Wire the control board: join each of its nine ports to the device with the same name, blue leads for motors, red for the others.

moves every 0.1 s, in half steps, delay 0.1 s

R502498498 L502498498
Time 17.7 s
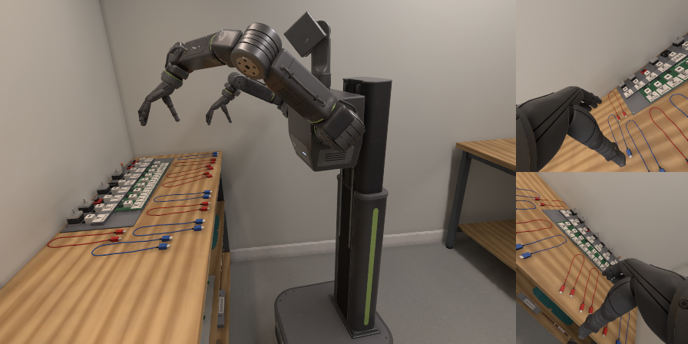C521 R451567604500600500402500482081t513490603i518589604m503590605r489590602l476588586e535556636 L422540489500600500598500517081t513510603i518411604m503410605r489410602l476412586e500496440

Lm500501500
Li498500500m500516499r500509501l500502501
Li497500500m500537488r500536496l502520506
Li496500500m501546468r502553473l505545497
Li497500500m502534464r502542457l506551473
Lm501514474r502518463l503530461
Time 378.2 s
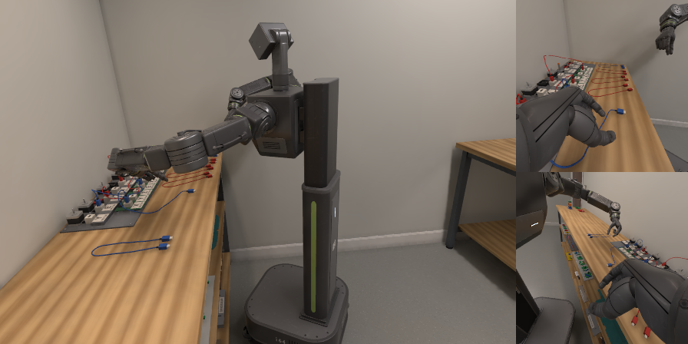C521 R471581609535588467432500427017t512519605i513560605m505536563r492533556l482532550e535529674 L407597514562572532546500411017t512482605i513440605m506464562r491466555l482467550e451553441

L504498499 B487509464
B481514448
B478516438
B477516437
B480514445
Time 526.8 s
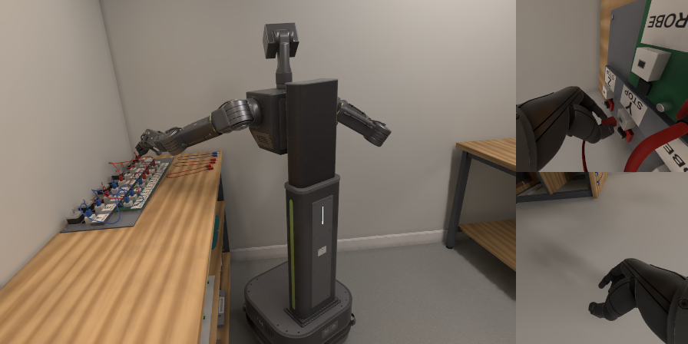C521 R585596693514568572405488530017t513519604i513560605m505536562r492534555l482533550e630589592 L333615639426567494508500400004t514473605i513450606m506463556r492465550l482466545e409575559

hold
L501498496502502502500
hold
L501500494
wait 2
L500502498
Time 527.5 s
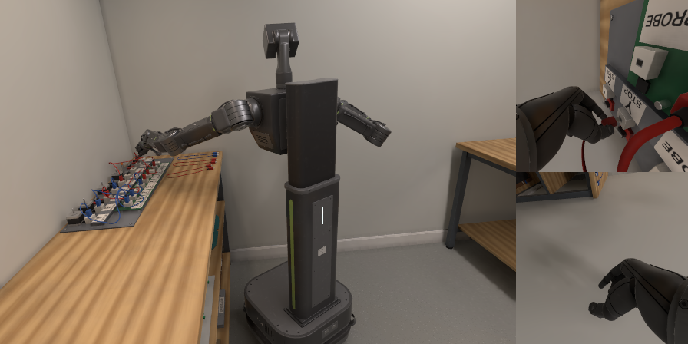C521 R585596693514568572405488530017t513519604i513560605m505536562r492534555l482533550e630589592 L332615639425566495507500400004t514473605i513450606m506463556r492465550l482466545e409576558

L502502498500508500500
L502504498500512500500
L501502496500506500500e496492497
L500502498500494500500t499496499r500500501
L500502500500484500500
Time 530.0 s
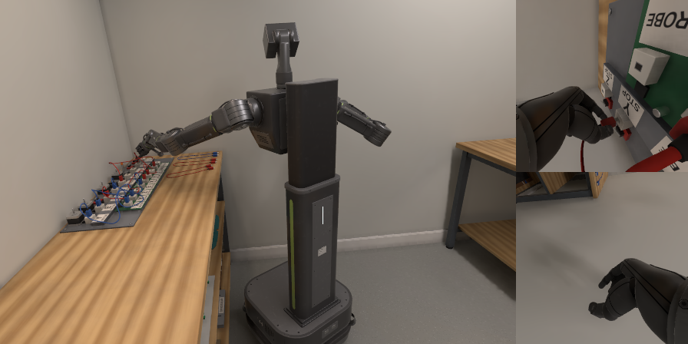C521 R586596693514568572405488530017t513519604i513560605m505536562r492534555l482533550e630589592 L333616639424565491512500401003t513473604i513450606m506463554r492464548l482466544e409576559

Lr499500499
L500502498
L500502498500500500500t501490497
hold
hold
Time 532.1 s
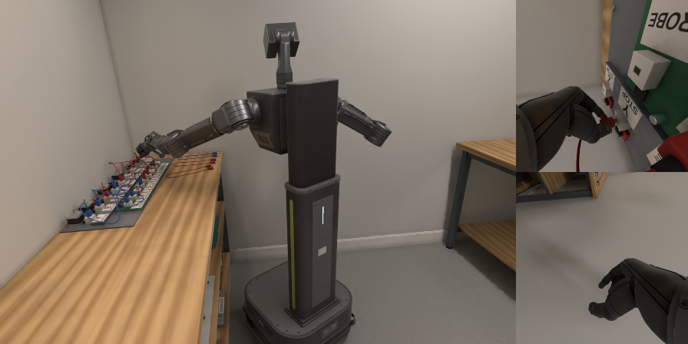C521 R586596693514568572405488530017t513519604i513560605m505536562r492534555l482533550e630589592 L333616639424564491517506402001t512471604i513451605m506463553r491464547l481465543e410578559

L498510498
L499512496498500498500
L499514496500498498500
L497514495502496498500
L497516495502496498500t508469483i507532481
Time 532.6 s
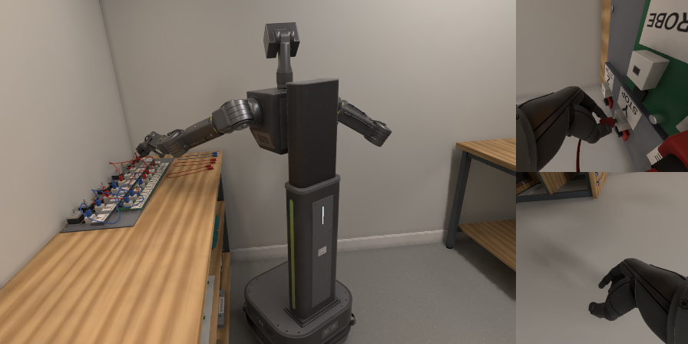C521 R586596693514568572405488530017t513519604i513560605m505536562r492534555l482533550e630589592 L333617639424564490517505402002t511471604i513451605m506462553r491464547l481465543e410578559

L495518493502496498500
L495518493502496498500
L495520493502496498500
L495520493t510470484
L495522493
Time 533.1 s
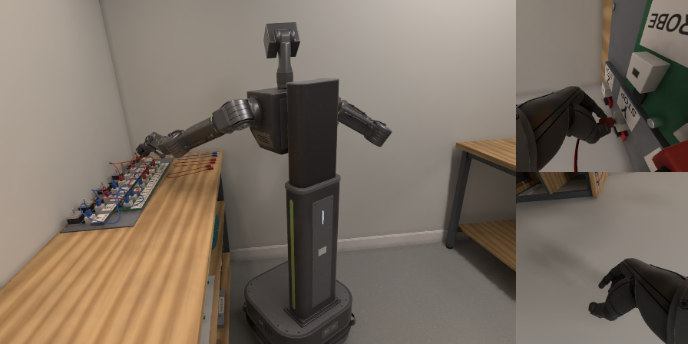C521 R586596693514568572405488530017t513519604i513560605m505536562r492534555l482533550e630589592 L333617639424564490519508402001t510470603i513450605m506462553r491464547l481465543e411579560

hold
Lt507469483i507533480
hold
hold
hold
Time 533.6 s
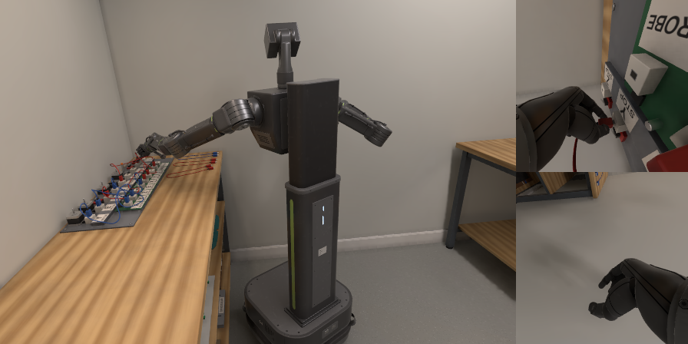C521 R586596693514568572405488530017t513519604i513560605m505536562r492534555l482533550e630589592 L333618639424564490519508402000t507469603i513450606m506462553r491464547l481465543e411580560

Lt511472485
hold
hold
hold
hold
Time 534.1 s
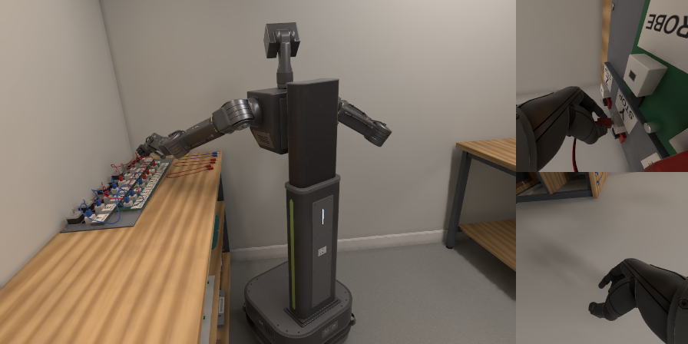C521 R586596693514568572405488530017t513519604i513560605m505536562r492534555l482533550e630589592 L333618639424564490519508402000t506467602i513449606m506462553r491464547l481465543e411580560

Lt512472486
Lt516473486
Lt518473486
hold
hold
hold
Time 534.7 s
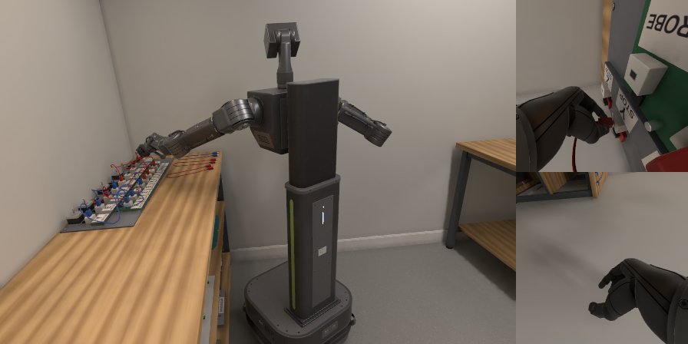C521 R586596693514568572405488530017t513519604i513560605m505536562r492534555l482533550e630589592 L333618639424564490519508402000t509468603i513449606m506462553r491464547l481465543e411580560

hold
hold
hold
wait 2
L493518493505500497500
L493518491511500496500
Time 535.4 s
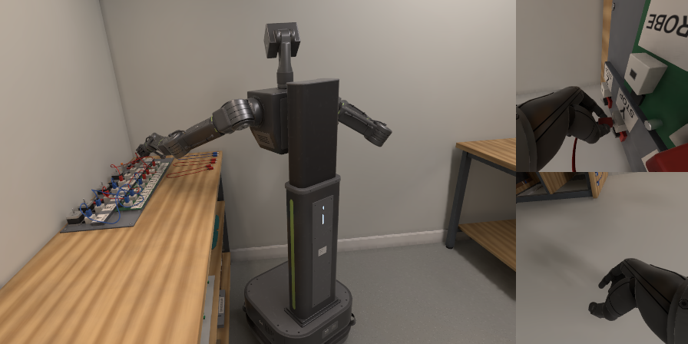C521 R586596693514568572405488530017t513519604i513560605m505536562r492534555l482533550e630589592 L333618639424564490519508402001t510469603i513450606m506462553r491464547l481465543e411579560

hold
L493520491507500495500
L493522493
L493524493
hold
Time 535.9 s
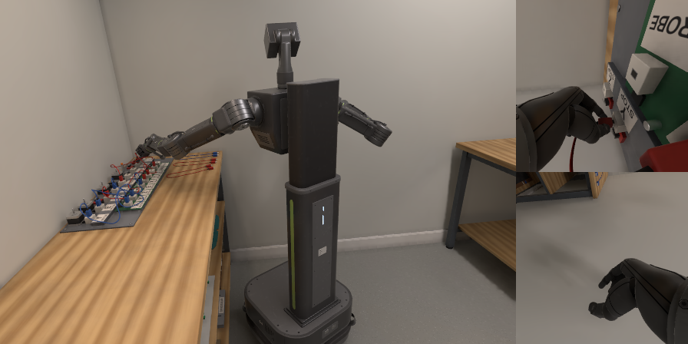C521 R586596693514568572405488530017t513519604i513560605m505536562r492534555l482533550e630589592 L333618639425566495519514403001t510469603i513450606m506462553r491464547l481465543e411580558

hold
hold
Lt515472485
Lt518472485
hold
hold
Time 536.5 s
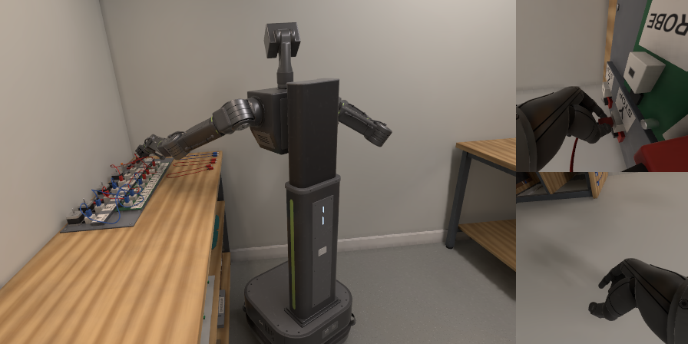C521 R586596693514568572405488530017t513519604i513560605m505536562r492534555l482533550e630589592 L333619638425566495519514403002t513470604i513450605m506462552r491464547l481465543e411580558

Lt515471484
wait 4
L497514495
L497510495
L497504495
L497500495
L499498496
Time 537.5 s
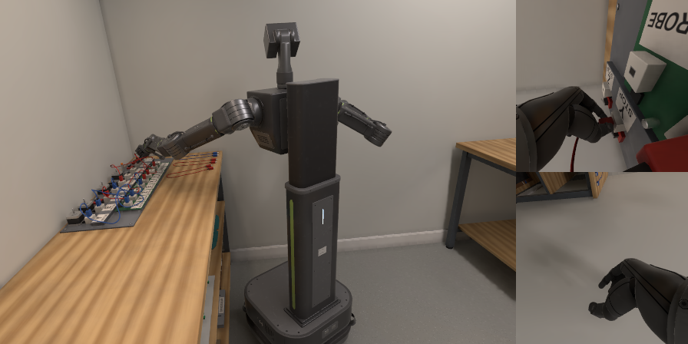C521 R586596693514568572405488530017t513519604i513560605m505536562r492534555l482533550e630589592 L333618638425566495519513403002t516471604i514450605m506462552r491464547l481465543e411580558

L499494496
hold
L501496496
hold
hold
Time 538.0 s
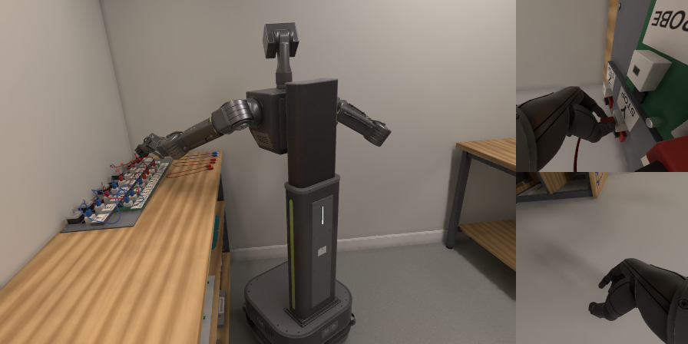C521 R585596693515568572405488530017t513519604i513560605m505536562r492534555l482533550e630589592 L333618638426567494519512403003t517472604i514451605m506462552r491464547l481465543e410580557

Lt505476489i504526487
Lt502491498i501509497
Lt500501500i500499500
L501496496t501501500i500499500
Lt502502500i500499500
Li500499499
Lt500505499i500496499m500501501r500501501l500500501
Lt497505500i499494499m500501505r500501504l500500502
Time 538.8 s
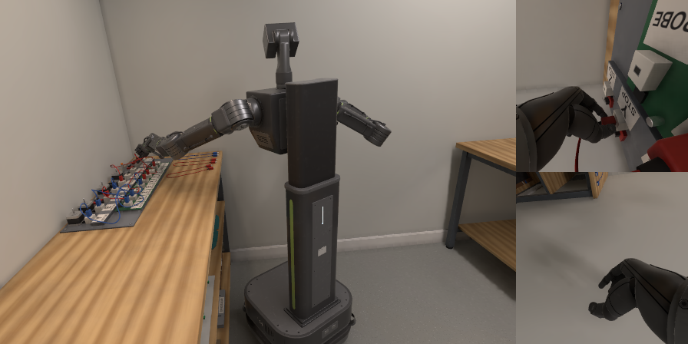C521 R585596693514568572405488530017t513519604i513560605m505536562r492534555l482533550e630589592 L332617638426567494519513403007t518474605i514447606m506462552r491464547l481465543e410580557

Lt496504500m500502506r500501503l500501503
Lt496502500i499498500m499501506r500501506l501502505
Lm499500505
Ll500500502
L504496499t499500500r500500502l500500501
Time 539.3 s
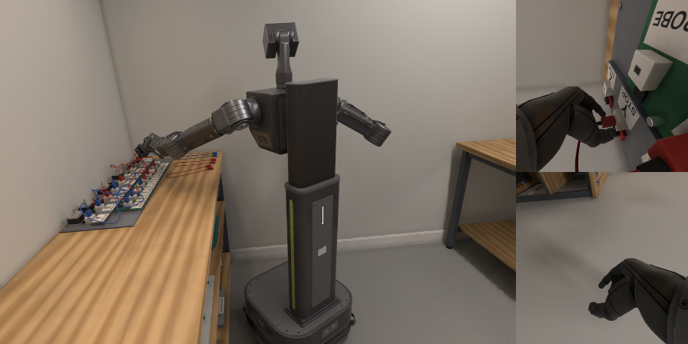C521 R585596693514568572405488530017t513519604i513560605m505536562r492534555l482533550e630589592 L332617638426567494519513403013t514479604i513442605m505464560r491466554l482467548e410580557

L522480500m500500501
L543460499
L559438498l501500501
L568420491
L578404485
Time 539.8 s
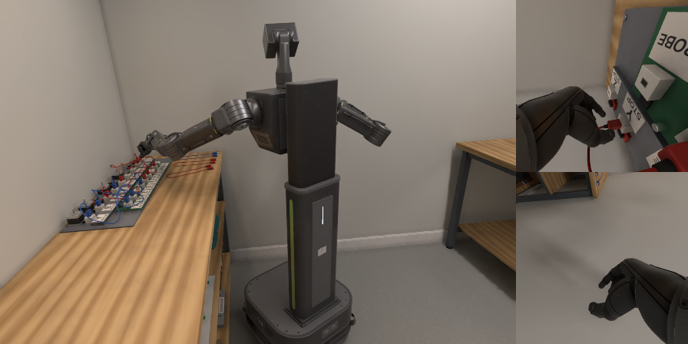C521 R585596693515568572405488530017t513519604i513560605m505536562r492534555l482533550e630589592 L338613638426567494519513403014t513479604i513442605m505464562r491466555l482467549e409580553

L587394476e479470442
L601400468
L616416461
L630440453501500496500
L634460451502498488500
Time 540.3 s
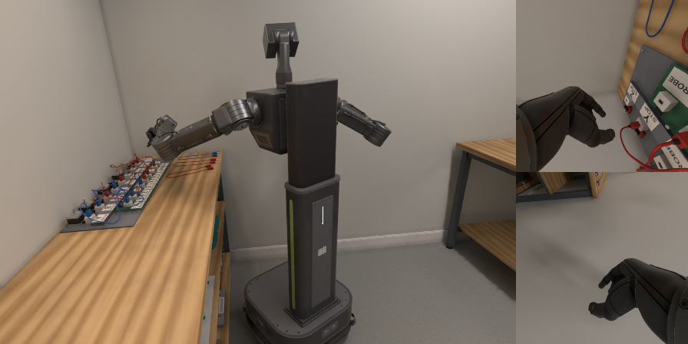C521 R585596693514568572405488530017t513519604i513560605m505536562r492534555l482533550e630589592 L355594634426567494519513403014t513479604i513442605m505464562r491466556l482467550e406576541

L619482457504498476500
L595498465508498465500
L571510473509498457500
L556516479512496453500
L550518482512496453500
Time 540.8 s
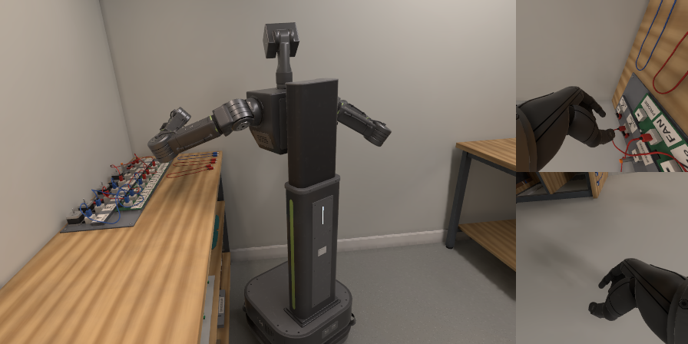C521 R585596693514568572405488530017t513519604i513560605m505536562r492534555l482533550e630589592 L377591627437577497522514403014t513479604i513442605m505464562r491466556l482467550e406574532

L550518482512496453500
L548518482512496451500
L548518482514496452500
L548520482514496452500
L548520482514498454500
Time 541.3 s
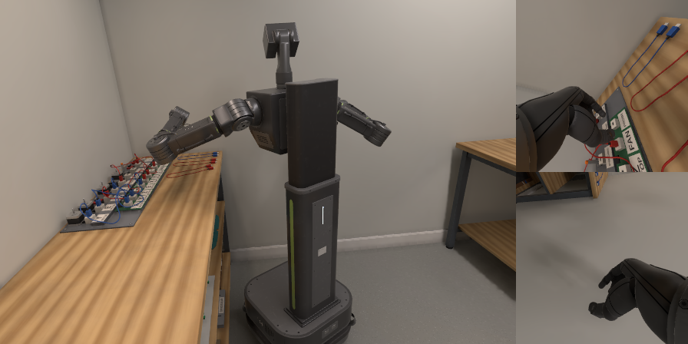C521 R585596693514568572405488530017t513519604i513560605m505536562r492534555l482533550e630589592 L388595624464593503529514405014t513479604i513442605m505464562r491466556l482467550e406574527

L546520481512498453500
L546520481512498453500
L546522481512496453500
L548522482514496454500
L548524482514496454500
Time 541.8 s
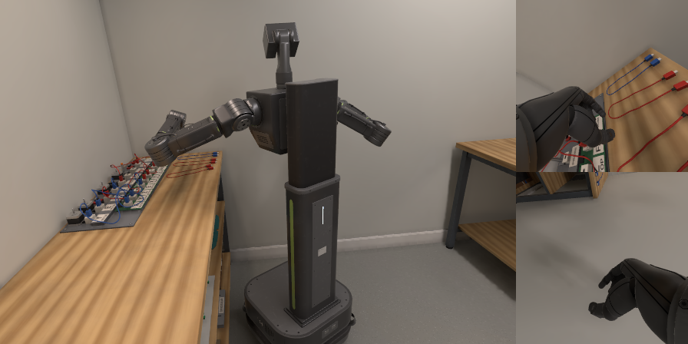C521 R585596693514568572405488530017t513519604i513560605m505536562r492534555l482533550e630589592 L398600620496599511535512407014t513479604i513442605m505464562r491466556l482467550e407574520

L548522482514498454500e507486461
L548524482512498453500e506484463
L547524484512498453500
L548524482512496453500
L548524482514496454500
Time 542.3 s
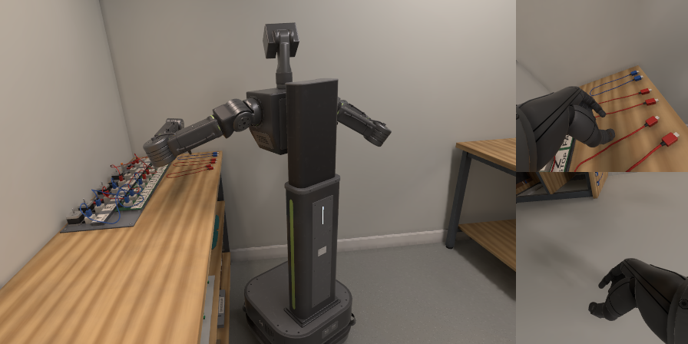C521 R585596693514568572405488530017t513519604i513560605m505536562r492534555l482533550e630589592 L409604617526594519540508409014t513479604i513442605m505464562r491466556l482467550e409572513

L548524482514496454500
L545526483514498454500
L541534485511496457500
L535544486510496463500
L526556490506498475500
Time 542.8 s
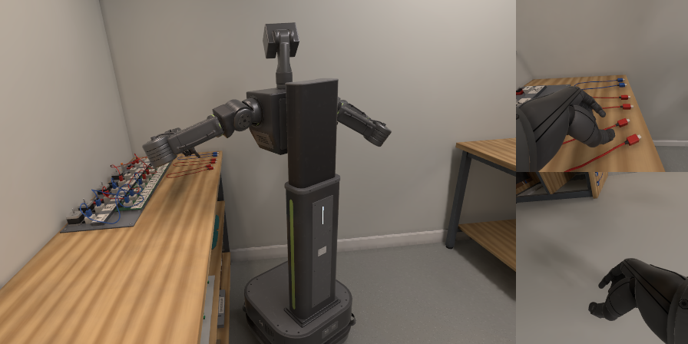C521 R585596693514568572405488530017t513519604i513560605m505536562r492534555l482533550e630589592 L419609615554579528543503410014t513479604i513442605m505464562r491466556l482467550e411570507

L515562494
L507548497
hold
hold
hold
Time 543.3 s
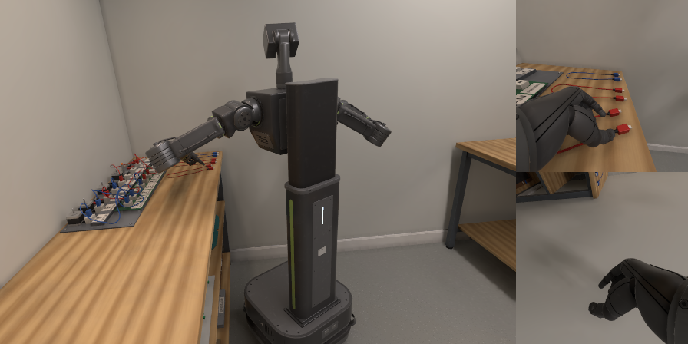C521 R585596693514568572405488530017t513519604i513560605m505536562r492534555l482533550e630589592 L422619614562572531544500410014t513479604i513442605m505464562r491466556l482467550e413575506

hold
L513512504500502500500
L525524510
L534534514500504498500
L534534514
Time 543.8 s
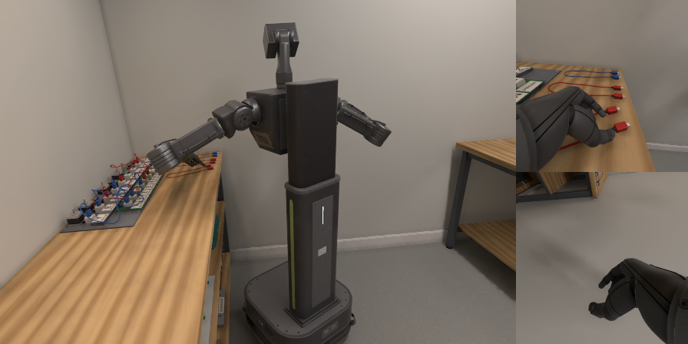C521 R585596693514568572405488530017t513519604i513560605m505536562r492534555l482533550e630589592 L424621615562572530544500410014t513479604i513442605m505464562r491466556l482467550e413577507

L530530513
L525526510
L517518507
hold
L506504501
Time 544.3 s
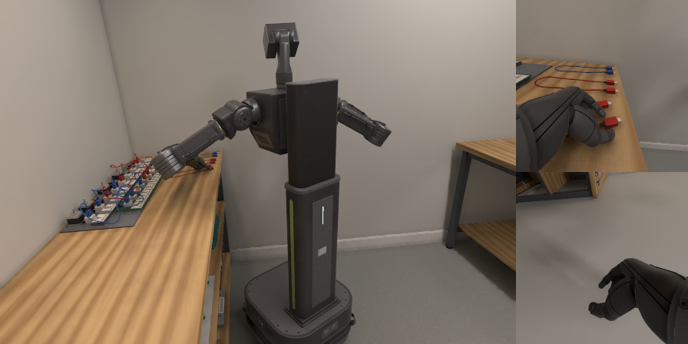C521 R585596693514568572405488530017t513519604i513560605m505536562r492534555l482533550e630589592 L429627617563572530543500410014t513479604i513442605m505464562r491466556l482467550e415583509

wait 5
Lt499501500
L500502500
hold
Lt499501501
Lt499499500i500501500
Lt500490498i501509498m500500499r500500498l500500499
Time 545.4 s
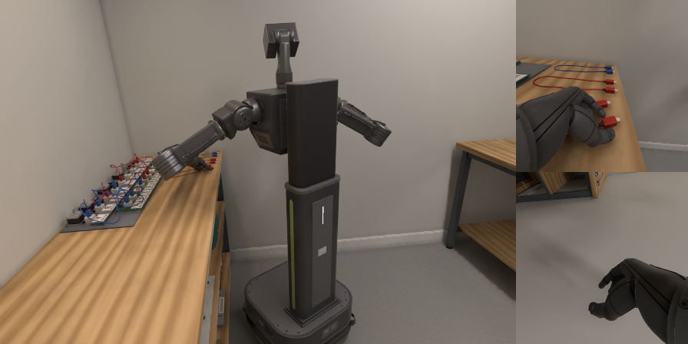C521 R585596693514568572405488530017t513519604i513560605m505536562r492534555l482533550e630589592 L430627617563572530543500410014t513479605i513442605m505464562r491466556l482467550e415584510

Lt501482495i502517495m500500497l500500498
Lt499499501i499499501m500500501r501500500l500501500
Lt499504501i499495501r500500501
L502500500500500502500t499500500i500501500m500500501
L502500502t500492498i501509498m500500497r500500497l500500498
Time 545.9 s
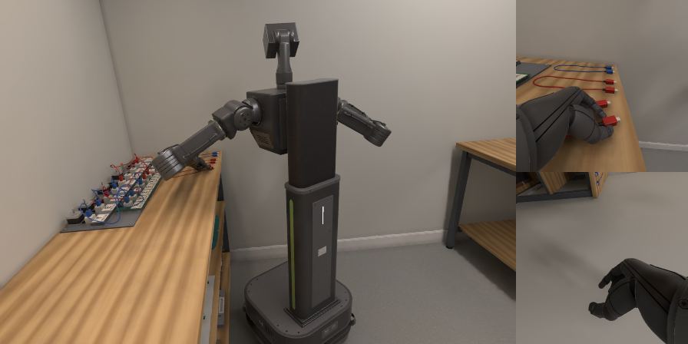C521 R585596693514568572405488530017t513519604i513560605m505536562r492534555l482533550e630589592 L430627617563572530543500410006t514473604i513446604m505464562r492466555l482468550e415584510

Lr500500497l501500498
Lt499494499i500505499m500500497l501499498
Lt499497499i500502499m500500497r500500498l501499498
Lr500500498
L500496498t499496498i500503499m500500498r500500498l500500498
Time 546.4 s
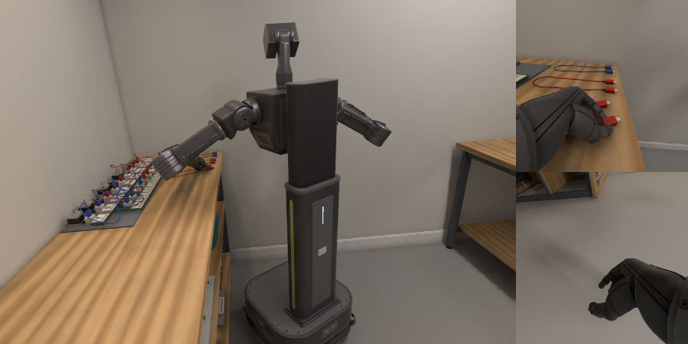C521 R585596693514568572405488530017t513519604i513560605m505536562r492534555l482533550e630589592 L430627618563572529543500410003t514472604i513449604m505464557r492466552l483467547e415584510

L500478498m500499498r500499498
L500454498i501504499l500499499
L500438498t500498500i500503500l500499499
L502436498t500499500i500502500
L502452498t500498500m500500501l500500501
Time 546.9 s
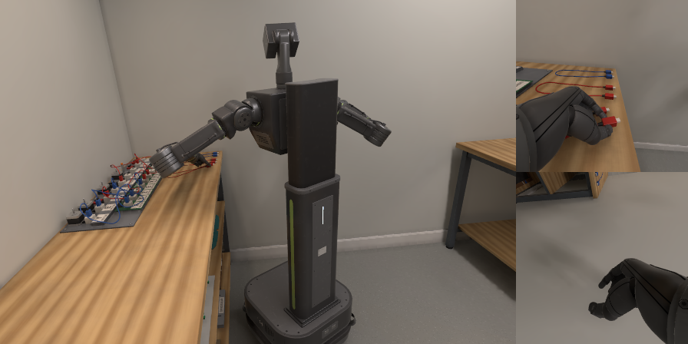C521 R585596693515568572405488530017t513519604i513560605m505536562r492534555l482533550e630589592 L430621617562572529543500410004t513472603i513448605m505463555r492465549l482466545e414581509

Lt501498500
Lt501497500r500500501
Li501503499m500500501
hold
Lt500497499i500504499
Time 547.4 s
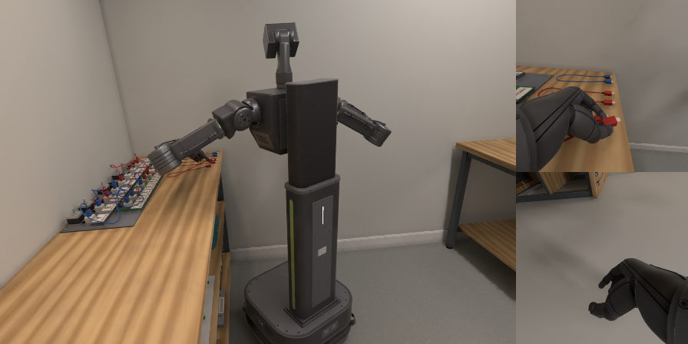C521 R585596693514568572405488530017t513519604i513560605m505536562r492534555l482533550e630589592 L430616618563572529543500410004t513472604i513448605m505463556r492465550l482466546e413579509

L491494503499502506500
L477484506497504518500
L459474513493506531500
L447466515491506541500
L440462518490508547500
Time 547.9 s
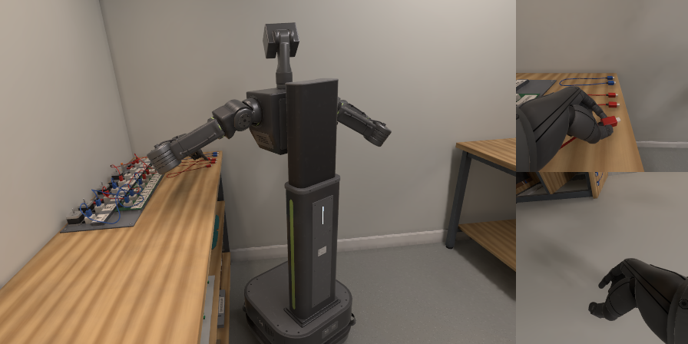C521 R585596693514568572405488530017t513519604i513560605m505536562r492534555l482533550e630589592 L425614619553581526540503408004t513472604i513449605m505463556r492465550l482466546e411578511

L436460520490508549500
L436460520488510549500
L436460520488510549500
L438460520488510549500
L438460520489508551500t501495499i501504499
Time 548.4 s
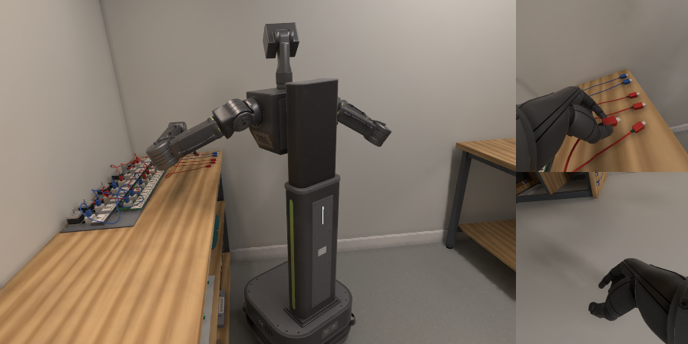C521 R585596693515568572405488530017t513519604i513560605m505536562r492534555l482533550e630589592 L412607623528594517533507406004t513472604i513449605m505463556r492465550l482466546e409577518

L438460520489508551500t501497499i501503499
L438460520489508551500t501496499i501504499
L438460520489510551500t500497499i500503499
L438462520489510551500
L438464518490510549500t500496499i500504499
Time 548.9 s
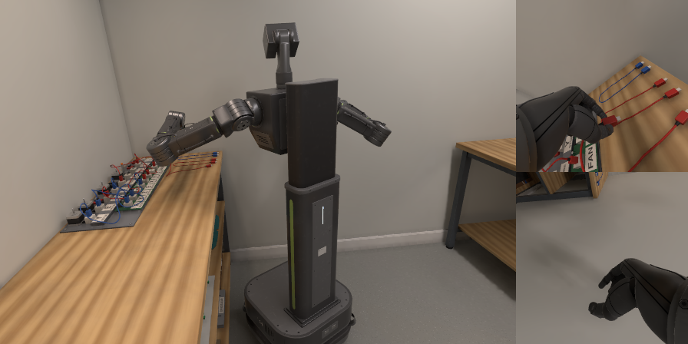C521 R585596693515568572405488530017t513519604i513560605m505536562r492534555l482533550e630589592 L399600627495599509524510403004t514472604i513448605m505463556r492465550l482466546e407576526

L438464518490508549500t500495499i501506499m500500499r500500499
L434468519490508549500t500494498i501507498l500500499
L430474521487508551500t500493498i501508498m500500498r500499498l500499498
L421490523487510551500t500492497i501508497
L411508526487510551500t500491497i501508497m500499498r500499498
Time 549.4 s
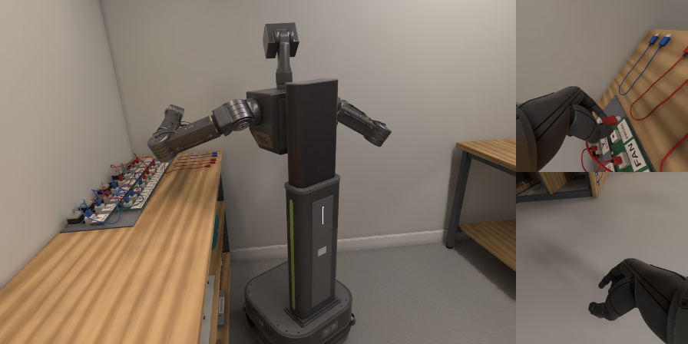C521 R585596693515568572405488530017t513519604i513560605m505536562r492534555l482533550e630589592 L384594631463593503515509401003t514472604i513449605m505463555r492465549l482465544e405574534

L398530528490510549500i501509497l500500499
L391548531490508549500
L400562528491508543500
L423574522494506534500
L451576512496504522500
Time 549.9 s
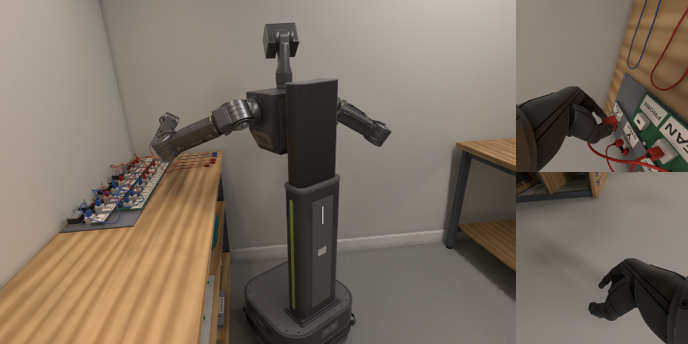C521 R585596693515568572405488530017t513519604i513560605m505536562r492534555l482533550e630589592 L363600637436577499507504400003t514471604i513449605m505462553r492464547l482465543e406576541

L475574504
L492558501
L498540498t500493498i501507498m500500499
L500520498t500496499i501504499m500501500
Lt500497500i501503499m500501502r499500501l501500501
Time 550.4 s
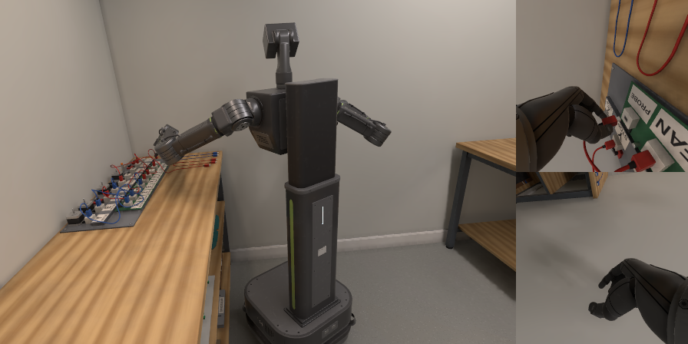C521 R585596693514568572405488530017t513519604i513560605m505536562r492534555l482533550e630589592 L359612638430572499505503400003t514471604i513449605m505462553r492464547l481465543e408581543

Lm500501503r500501502l501501502
hold
Lt500496499i500504499m500500502r500501502
hold
hold
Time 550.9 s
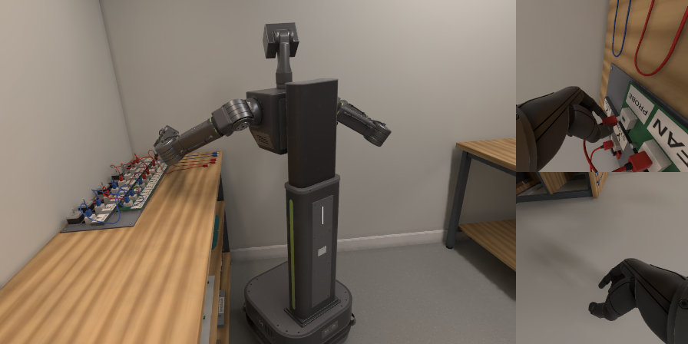C521 R585596693514568572405488530017t513519604i513560605m505536562r492534555l482533550e630589592 L359613638430572499505504400003t514472604i513448605m506463556r492465550l482466545e408581543

hold
hold
hold
L502504498496498512500
L504508499494496521500
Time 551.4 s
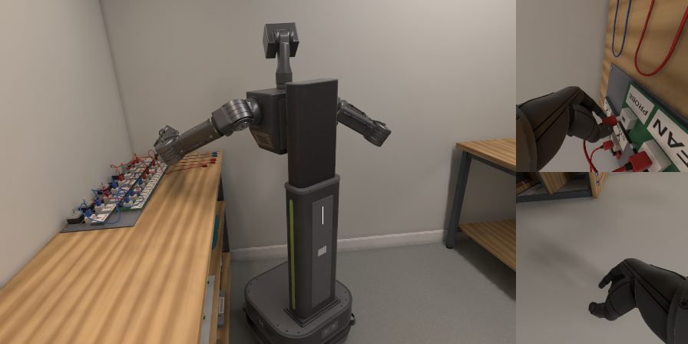C521 R585596693514568572405488530017t513519604i513560605m505536562r492534555l482533550e630589592 L359613638430572499505504400003t514472604i513448605m506463556r492466550l482466545e408581543

L504508499494496521500
L504506499
hold
hold
hold
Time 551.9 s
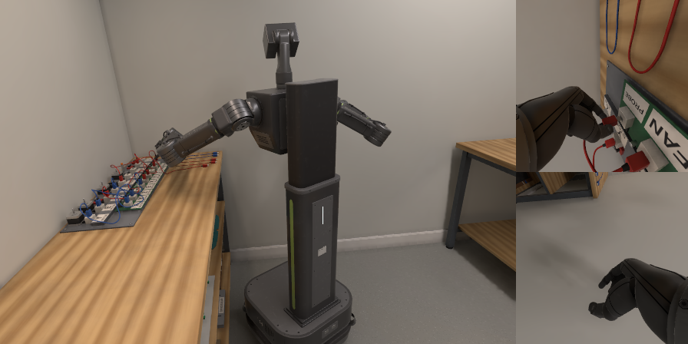C521 R585596693514568572405488530017t513519604i513560605m505536562r492534555l482533550e630589592 L359614638424564496507501400003t514472604i513448605m506463556r492466550l482466545e409583544

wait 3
L501500496498502502500
L501502496
hold
L500502498500500500500
L500502498
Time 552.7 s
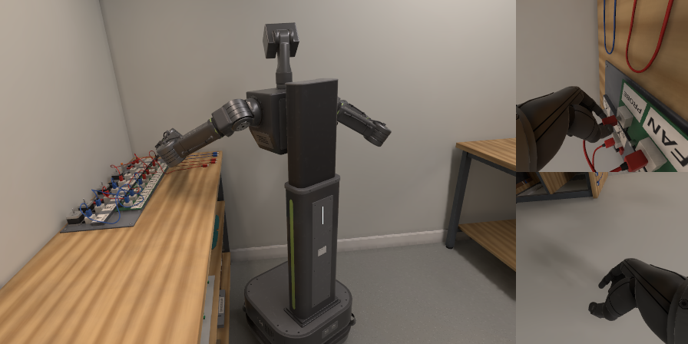C521 R585596693514568572405488530017t513519604i513560605m505536562r492534555l482533550e630589592 L359615638423564496506500400003t514472604i513448605m506463556r492466550l482466545e409583544

L500504498502508500500
L501504496500512500500
L501502496500506500500
L500502498500494500500
L500502502500482500500
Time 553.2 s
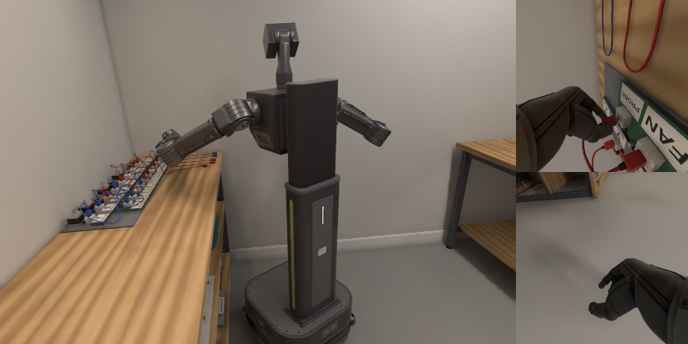C521 R585596693514568572405488530017t513519604i513560605m505536562r492534555l482533550e630589592 L359615638423564499502501400003t513472604i513448605m506463556r492466550l482466545e409583542

L500502502500480500500i501505499l500500501
L500502500500490500500t501495498i501506498
L500502498500502500500t502494498i501507498m500500499r500499499l500500499
Lt502493498i501508498m500500498
Lt502492498i501508498r500499498
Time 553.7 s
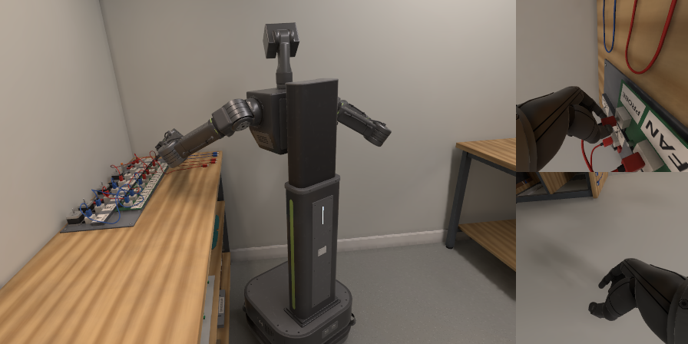C521 R586596693514568572405488530017t513519604i513560605m505536562r492534555l482533550e630589592 L359615638423564493509501400003t513471604i513449605m506463556r492465550l482466545e410584545

Lt502491497i502509497m500499498l500499499
Lr500499498l500499499
Ll500499499
Lm500500499
hold
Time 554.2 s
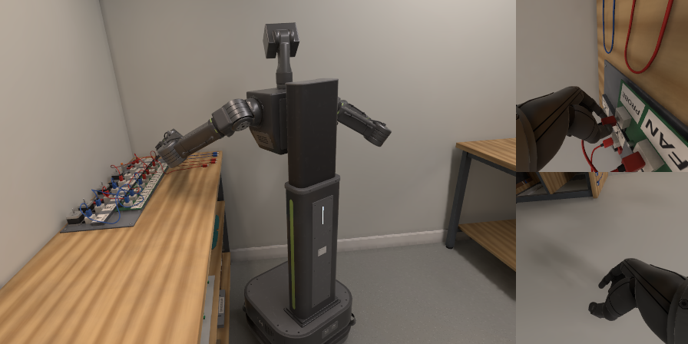C521 R586596693514568572405488530017t513519604i513560605m505536562r492534555l482533550e630589592 L359615638423564494508501400003t513471604i514449605m506462554r492464547l482465543e410584544

hold
L500498498502502500500
L500496498
hold
hold
L500498498502506500500t501495499i500507498
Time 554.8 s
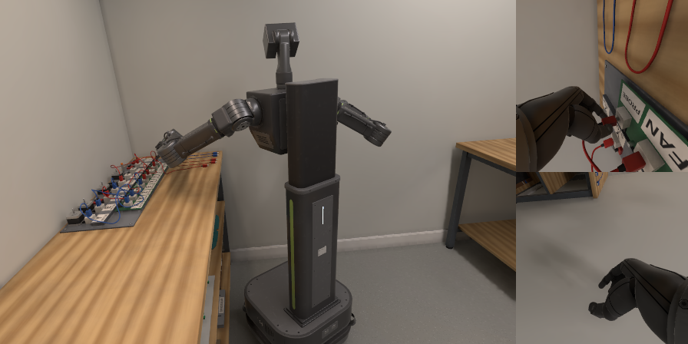C521 R585596693514568572405488530017t513519604i513560605m505536562r492534555l482533550e630589592 L359615638423564495507501400003t514471604i514449605m506462553r492464547l482465543e410584544

L500498498502510500500t501498500i500504499m500500501r500501501
L500500498502504500500m500500502r500501502l501501501
L500502500500494500500t501496499i500503499m500501503l501501502
L500502502500486500500r500501502e503502517
L500502502500484500500
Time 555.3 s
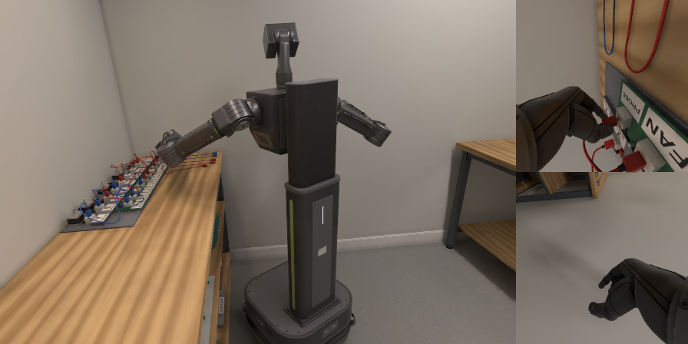C521 R585596693514568572405488530017t513519604i513560605m505536562r492534555l482533550e630589592 L359615638423564497506502400004t514472604i513449605m506463555r492465549l482466545e410584544

L500502500500492500500t501495499i500505499
L502502498500502500500t501496499i500504499
hold
Lt502495499i501506498
L500502498t502494498i501507498r500499499
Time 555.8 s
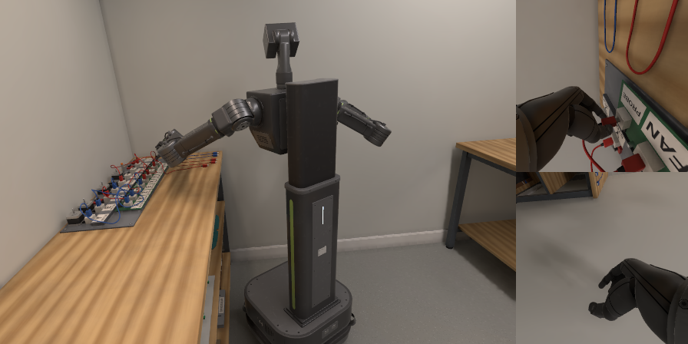C521 R585596693514568572405488530017t513519604i513560605m505536562r492534555l482533550e630589592 L359615638423563494509502400003t513472604i513449605m506463556r492465550l482466545e410584545

Lt502493498i501508498m500499499l500500499
Lt502492498m500499498r500499498
Lt502491498i501509497l500499498
L498500498500502498500m500500498r499499498
L498496498503504496500t502491497
